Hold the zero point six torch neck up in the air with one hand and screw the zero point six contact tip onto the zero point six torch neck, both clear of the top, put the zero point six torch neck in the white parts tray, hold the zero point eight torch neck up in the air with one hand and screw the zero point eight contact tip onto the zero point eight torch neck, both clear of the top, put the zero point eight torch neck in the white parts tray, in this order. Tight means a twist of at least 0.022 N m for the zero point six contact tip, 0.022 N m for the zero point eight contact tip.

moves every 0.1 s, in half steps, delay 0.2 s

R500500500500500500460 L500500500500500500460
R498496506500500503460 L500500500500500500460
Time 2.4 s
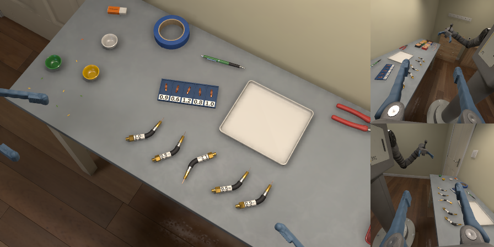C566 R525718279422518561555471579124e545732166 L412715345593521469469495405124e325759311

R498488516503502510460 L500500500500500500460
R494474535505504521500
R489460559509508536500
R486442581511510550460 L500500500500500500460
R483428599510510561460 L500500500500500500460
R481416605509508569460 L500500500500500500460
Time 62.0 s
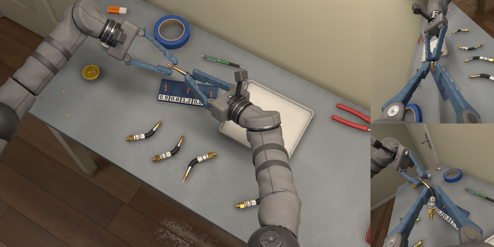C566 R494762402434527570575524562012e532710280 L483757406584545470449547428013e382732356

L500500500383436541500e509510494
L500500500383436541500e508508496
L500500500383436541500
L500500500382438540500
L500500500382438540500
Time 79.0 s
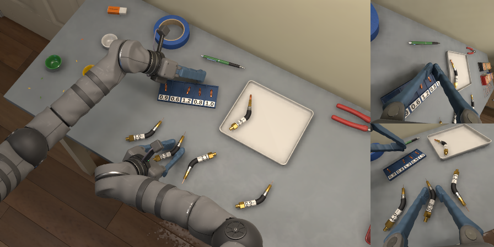C566 R484792362554564555571500430020e517722285 L503785414576564512556446438000e397745345

hold
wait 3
R500502500
R500498500
R501486498
R501474498
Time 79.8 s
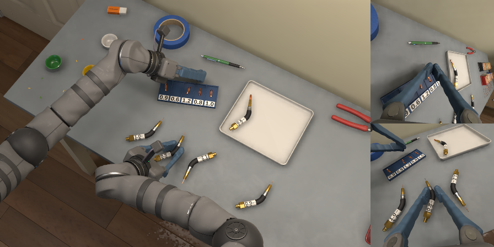C566 R484792361554564555571500430013e517722285 L503785414576564512556446438000e397745345

R504458501499498504500
R508452506497496508500
R522452524494488515500
R535458543492482524500
R549470565490472535500
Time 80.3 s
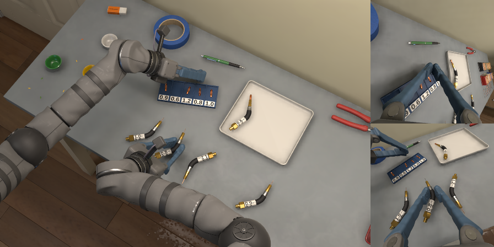C566 R485785362551566555572501431013e520719285 L503785414576564512556445438000e397745345

R556476580489468542500
R557484586489466542500
R550490581492468539500
R538500567496476529500
R525508550500484520500
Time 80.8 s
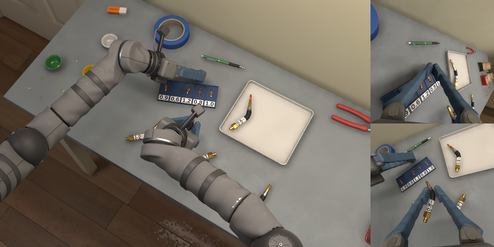C566 R496780376521580555582515446013e534710278 L503785414576564512556446438000e397745345

R514514532
R506512519
R501508508
hold
hold
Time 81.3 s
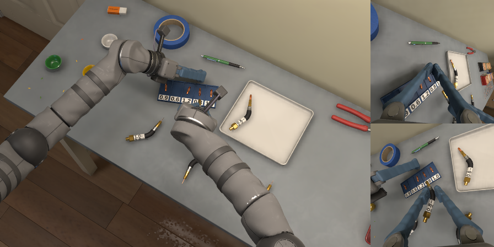C566 R500782385507583556585525453013e535711277 L503785414576564512556446438000e397745345

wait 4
R500502500 L500502497
R500506500 L502504494
R500510503 L503508490
R499514504500498500500 L505510486
R500516507 L506512482
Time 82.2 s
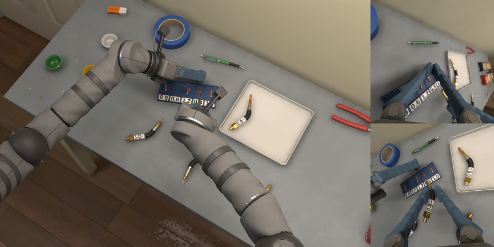C566 R500782385507582556585525453013e535711277 L503786414575564512556446438000e397745345

R500518507 L507514480
R500514507502498501500 L505514484
R500512507 L504514488
R501508506 L502510494
R501506506 L501510498
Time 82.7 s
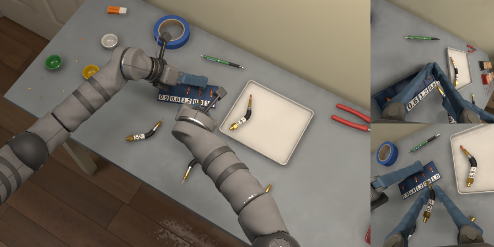C566 R500786387506583556585525454013e533713278 L504788410576564512556446438000e396748343

L499508502
R500500503 L500506503
R499500502
hold
R500500500 L500502500
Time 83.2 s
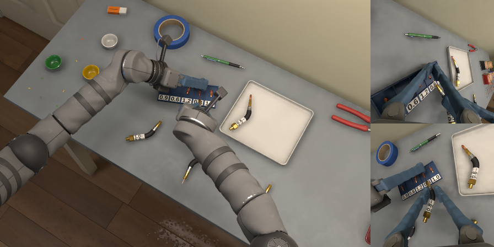C566 R500787388506582557586525455013e533714278 L504790410576564512556446438000e397748342

hold
hold
hold
hold
hold
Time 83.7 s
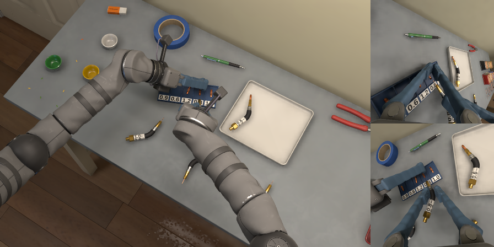C566 R500787388506582557586525455013e532714278 L504790410576564512556446438000e397748342

hold
hold
R500498497 L500500500
R499496494 L500498500
R499492492 L500494500
R498486489 L499490502
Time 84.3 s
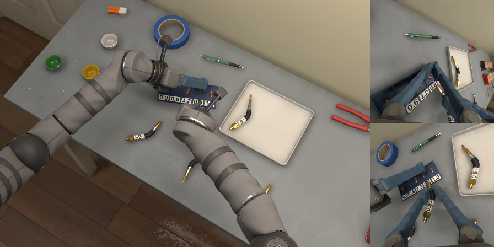C566 R500787388506582557585525455013e533714278 L504790410576564512556445438000e397748342

R499480487 L499486504
R498476489 L497484508
R500474490 L495484514
R500478493 L493484517
R501484496 L491486519
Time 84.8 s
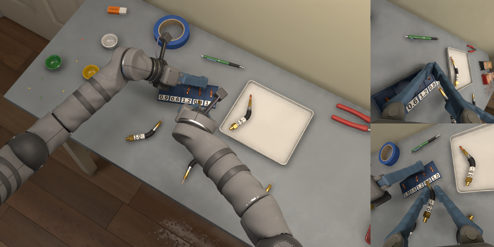C566 R500783385506582557585525455013e535713276 L504788411576564512556446438000e397747343

L494490515
L496492512
L498496506
hold
hold
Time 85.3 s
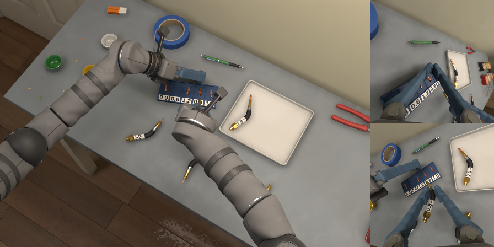C566 R500781385506582557586525455013e536711276 L503785414576564512556445438000e397745345

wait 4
L501502498
R499502502 L502502494
R500508503497500500500 L504506491
R501514506 L506510485
R503518507497498500500 L506514482
R501518508 L507516480
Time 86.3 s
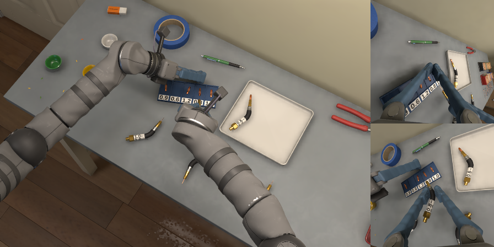C566 R500781385506582556585525455013e536711276 L503786413576564512556446438000e396745345

R501518508 L505514484
R501516508 L504514488
R503512507497500500500 L502510494
R503508507 L501510498
R500506507 L500508503
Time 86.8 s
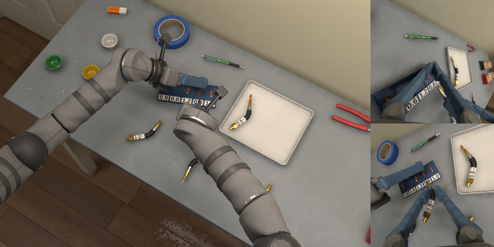C566 R500785386505583555586525455013e534713277 L504789410576564512556446438000e396748343

R499504504
R500504503 L500504503
R500502503
hold
hold
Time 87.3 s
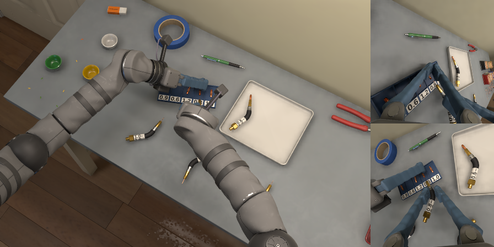C566 R501787388505584554586524455013e532714279 L504790410576564512556446438000e397748343

hold
hold
hold
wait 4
R500502503
hold
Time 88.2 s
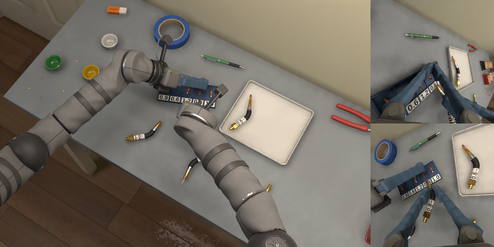C566 R501787388505584554586524455013e532714279 L504790410576564512556446438000e397748343

R499504504
R499504504
R499504504
R499502504
R499500504
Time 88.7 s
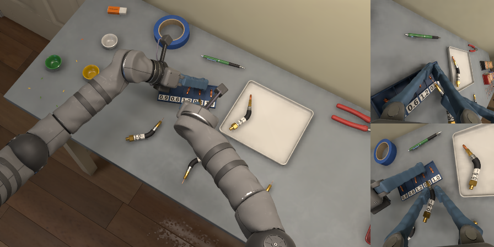C566 R501788389505584554586524455013e531714279 L504790410576564512556446438000e397748343

R500500507
R500500507
R500502510
R502502511
R502502511
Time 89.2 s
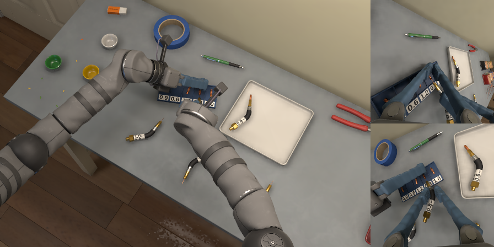C566 R500788390505584554586524455013e530714280 L504790410576564512556446438000e397748343

R500500510
R501500498 L500500500
hold
hold
hold
